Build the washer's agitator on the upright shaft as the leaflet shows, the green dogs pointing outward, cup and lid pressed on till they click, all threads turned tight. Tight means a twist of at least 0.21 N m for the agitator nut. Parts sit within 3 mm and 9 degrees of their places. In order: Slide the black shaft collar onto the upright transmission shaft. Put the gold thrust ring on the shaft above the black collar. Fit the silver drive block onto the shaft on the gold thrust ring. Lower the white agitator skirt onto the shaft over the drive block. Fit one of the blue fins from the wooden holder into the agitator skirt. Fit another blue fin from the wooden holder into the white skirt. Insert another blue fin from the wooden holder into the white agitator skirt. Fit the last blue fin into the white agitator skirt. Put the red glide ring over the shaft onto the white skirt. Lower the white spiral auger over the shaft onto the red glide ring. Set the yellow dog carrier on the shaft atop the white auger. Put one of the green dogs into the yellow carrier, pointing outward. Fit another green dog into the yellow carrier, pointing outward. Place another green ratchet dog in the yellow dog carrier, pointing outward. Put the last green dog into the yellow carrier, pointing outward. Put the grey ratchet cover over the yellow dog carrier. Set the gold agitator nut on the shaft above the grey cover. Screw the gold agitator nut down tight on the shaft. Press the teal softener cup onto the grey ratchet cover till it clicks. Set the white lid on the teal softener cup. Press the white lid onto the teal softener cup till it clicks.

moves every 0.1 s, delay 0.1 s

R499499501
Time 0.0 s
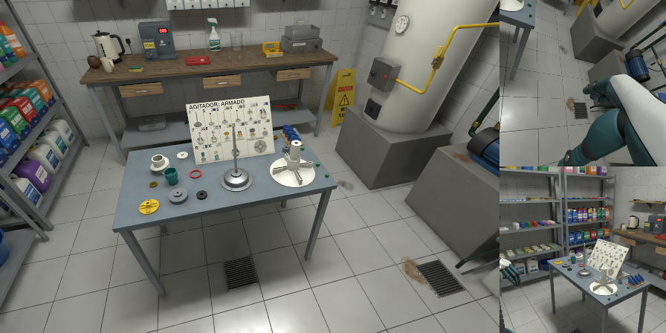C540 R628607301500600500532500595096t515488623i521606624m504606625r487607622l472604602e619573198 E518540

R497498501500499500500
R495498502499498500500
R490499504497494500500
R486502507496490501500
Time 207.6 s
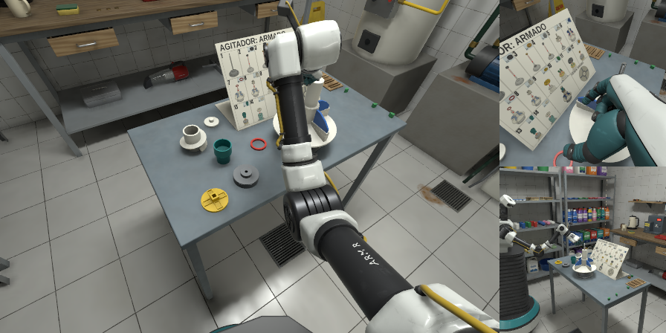C549 R527582399458583538572504569045t515506625i515588626m507543574r490540566l478539560e531595303 E482542

R470556482496526501500
R473557483498526499500
R477558485499525498500
R483561488501525496500
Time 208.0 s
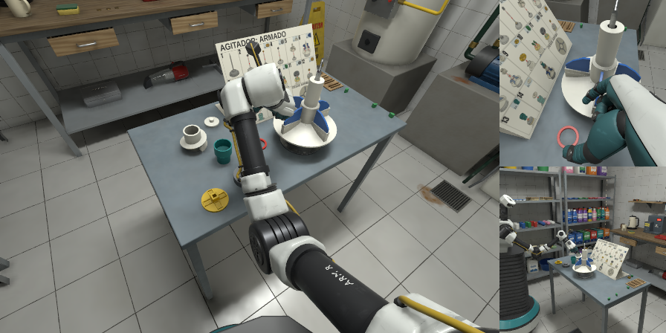C549 R516604393471584546591509541046t515505625i515588626m507543574r490540566l478539560e516603292 E482542

R490561493503524495500
R497558497505521494500
R502546499506516495500
R503527499
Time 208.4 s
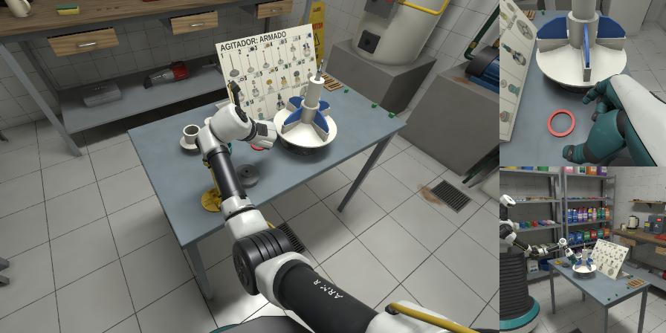C549 R513627390492584554599503512046t515505625i515588626m507543574r490540566l478539560e510605286 E482542

R502509499502504499500
hold
hold
R499498499
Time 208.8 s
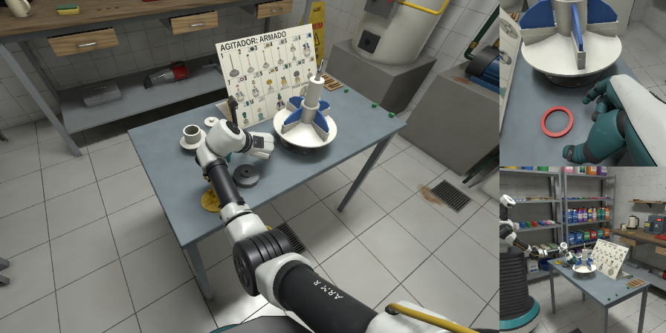C549 R514635391499582557600500503046t515505625i515588626m507543574r490540566l478539560e510606285 E482542

hold
R500500502
R501507511
R503513519501500499500
R503515521
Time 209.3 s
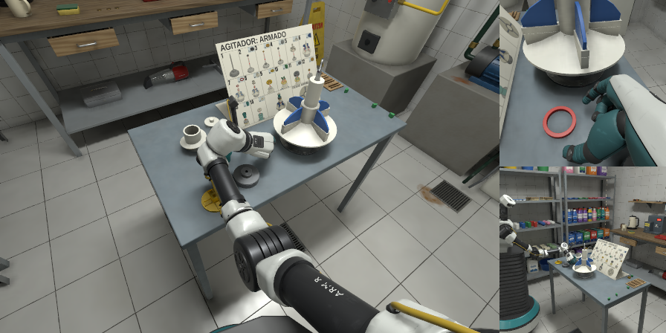C549 R514636392498582557600500503046t515505625i515588626m507543574r490540566l478539560e510605287 E482542

R502513517
R500510513500499500500
R499508509
R499504504
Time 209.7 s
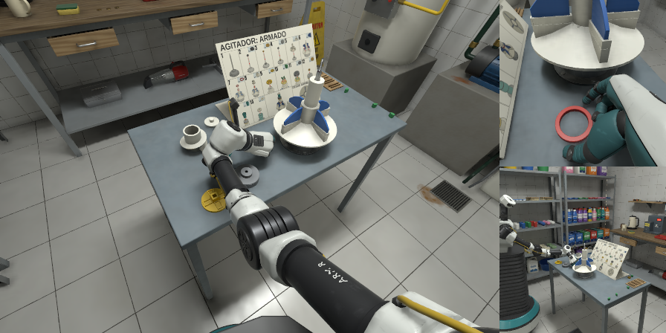C549 R515643400499582558600499504046t515505625i515588626m507543574r490540566l478539560e512598294 E482542

Rt500501500
hold
hold
R500500499t499507500i500493500
R500499499t499511500i500489500
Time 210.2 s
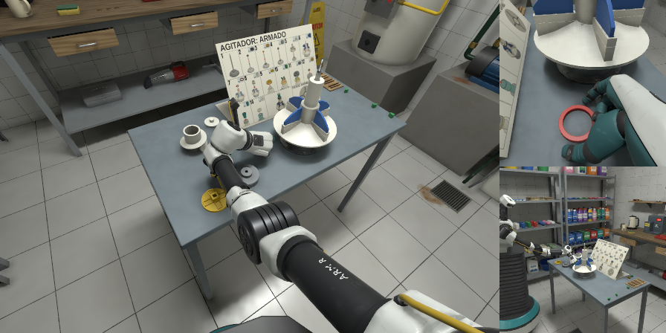C549 R515643401498582558600499504046t516505625i515588626m507543574r490540566l478539560e512597296 E482542

Ri500489500
Rt498510500i500496500
Rt498500500
Rt499504499i501494499m500500498r500500498l501500498
Rt499504499i501492499m500500497r500500497
Rt498507499i500492499m500500497l501500497
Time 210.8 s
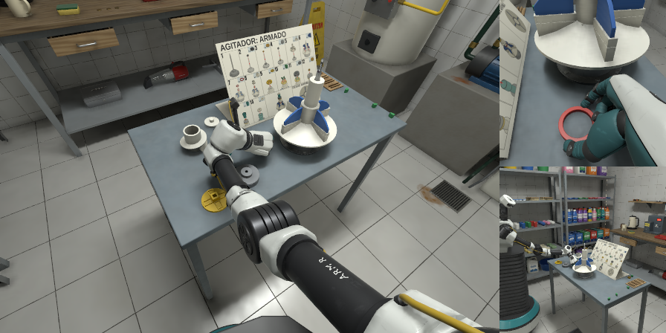C549 R515643401498582558600499504035t517511625i515579625m507543573r490540565l479539559e512596296 E482542

Rt498508499i500492499m500500497r500500497
R500500498m500500497r500500497l500500498
R500501498m500500497l500500498
R500502498m500500497r500500497l500501498
hold
Rt498508500m500500497r500501498l500501498
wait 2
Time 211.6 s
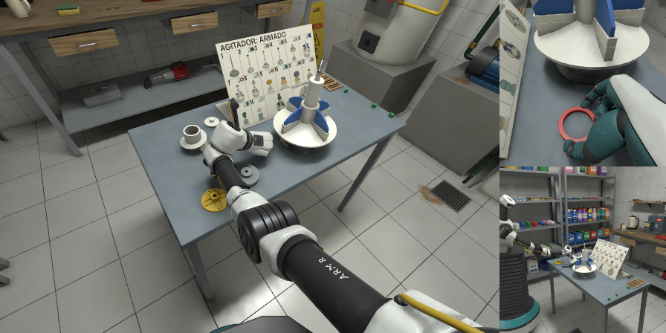C549 R515643401499581558600499504035t517511624i515579625m507543566r490541559l478541553e512596296 E482542

R500498498m500501499r500501499l500500499
R500495498
R500490499
R500487499
R499489498
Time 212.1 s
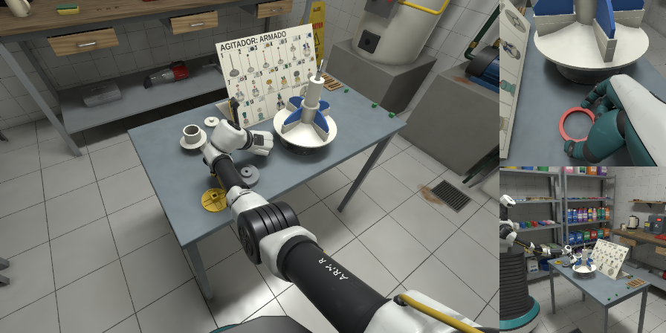C549 R515642401499582557600499504035t515511624i515578625m507544564r490542558l478541552e512597295 E482542

Rt501507500i501493500r500501500
Rt500506499i500495500
Rt500501500i500504501m500500507r500499506l501499505
hold
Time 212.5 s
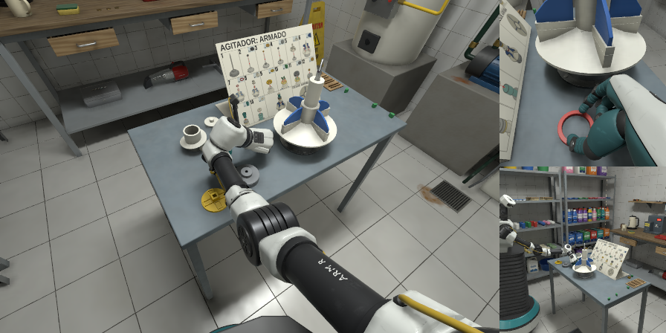C549 R515640401499582557600499504021t515521624i516569625m507544564r490542558l478541552e512597295 E482542

Rt500497501m500500506r500499504
Rm500499505r500500502l500500502
R498490498t500499500r500500502l500500502
R496479498
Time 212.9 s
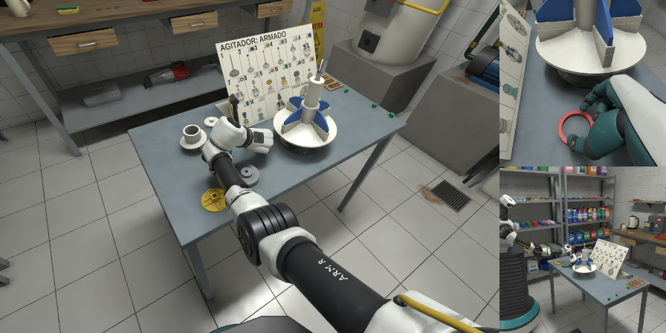C549 R515640401499582557600499504025t515519625i516574625m507544572r490541563l479540557e512597295 E482542

R493471499497495498500r500500502
R491468499493488496500r500499501l500499501
R490466500489481494500
R489464500487478493500
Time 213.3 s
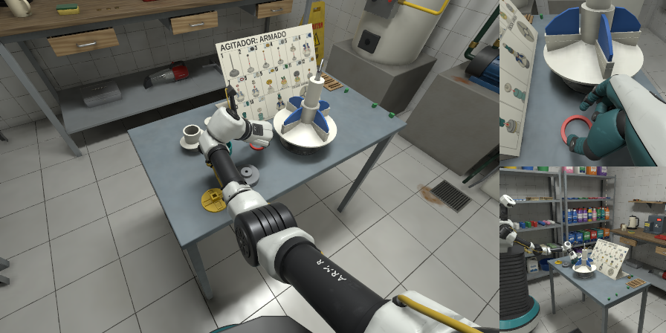C549 R513631401497584554599497510024t515519624i516574625m507543574r490541566l479539559e510597295 E482542

R489466501488480493500
R490470500490483494500
R493480500494488496500
hold
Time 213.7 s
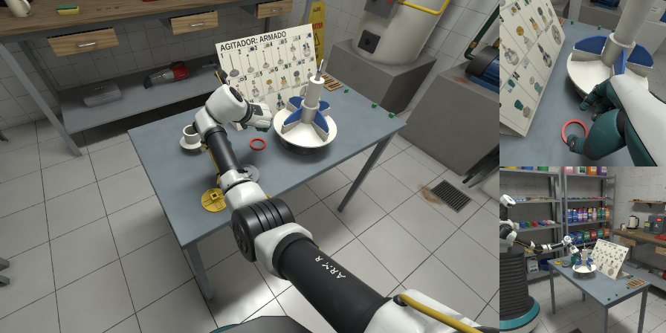C549 R509620401492592539593493536024t515519624i516574625m507543574r490540566l478539560e509594296 E482542

R499497499499498499500
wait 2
Ri499500500
Rt500495501i499506501
Rt500488502i499513502
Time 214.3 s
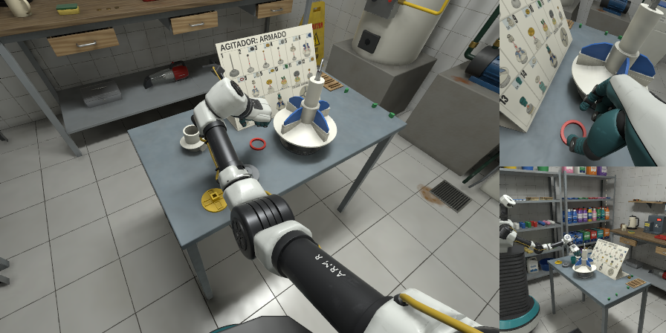C549 R508618401492593536591492542025t515519624i515574625m507543574r490540566l478539560e509593297 E482542

Rt500478501i500524500
Rt501478499i501523497
hold
Rt500490497i501507498
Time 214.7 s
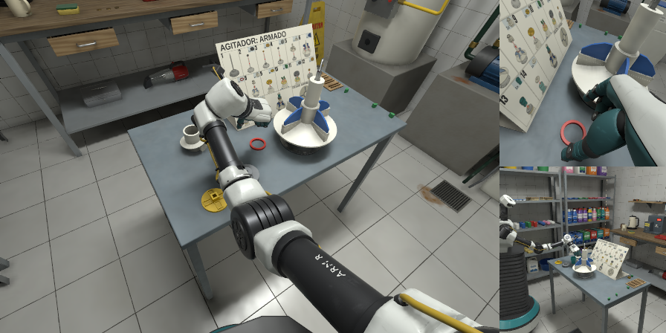C549 R508618401492593536591492542052t515502626i514595627m507543574r490540566l478539560e509593297 E482542

Ri500506498
hold
hold
R500501498499497499500t500514501i500491501
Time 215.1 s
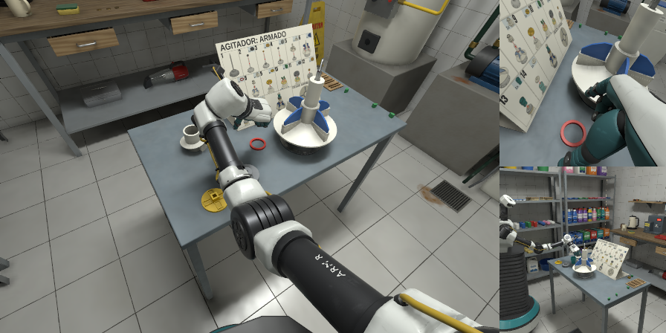C549 R508618401492593536591492542069t515489623i515604624m507543574r490540566l478539560e509593297 E482542

R501504498497495498500t500517499i500488501
R501506497496493497500t500515495i500490500
R501505497495492497500t500512489i500495498
R501506497495492498500t500511485i499492489
